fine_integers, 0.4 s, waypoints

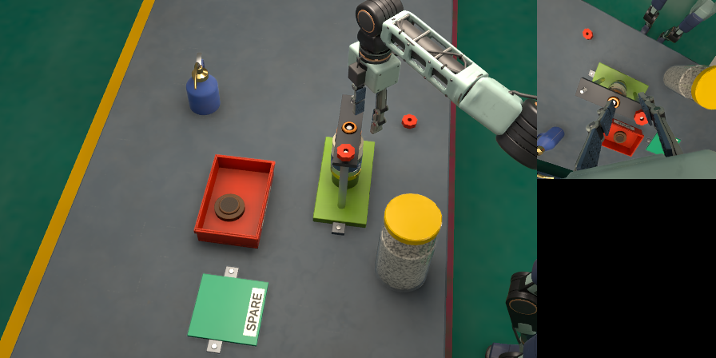R 585 -38 284, 0 0 -100, -75 66 0, 53. Camera 444 967 1416, 21 -56 -80, -95 -30 -4
58541,-3767,28385,-12924,28624,-35,5284

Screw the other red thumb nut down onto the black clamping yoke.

54798,-12012,24297,-21015,23454,7,5288
